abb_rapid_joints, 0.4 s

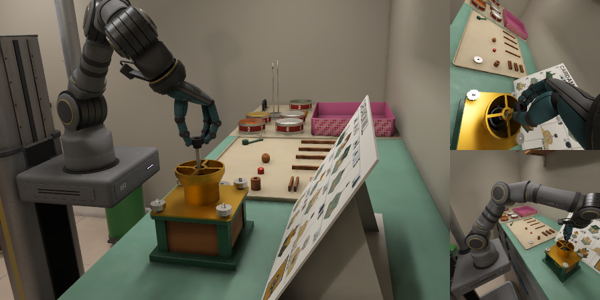R joints 18 33 -36 74 54 88 -103, 462 -228 1020, -3 1 -100, 70 72 -2, 20, tips 13 24 105, 20 56 105, 6 56 105. Torso joints 511. Base. Camera 710 -876 1203, -28 92 -29, 96 27 -6
MoveAbsJ [18.2,32.7,-36.2,74.3,54.2,87.7,-103.3], vmax, fine, tool0;
g_MoveTo 19.5;
Set_thumb [12.6,23.5,104.5];
Set_index [20.4,55.7,105.1];
Set_middle [5.7,55.6,104.8];
Set_torso [511.4];
Set_base [0.0,0.0,0.0];

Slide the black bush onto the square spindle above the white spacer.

MoveAbsJ [18.2,33.2,-35.8,75.6,54.5,86.4,-104.4], vmax, fine, tool0;
g_MoveTo 4.8;
Set_thumb [13.5,34.3,101.6];
Set_index [19.8,49.9,104.4];
Set_middle [5.6,52.1,103.7];
Set_base [-0.1,0.1,0.0];
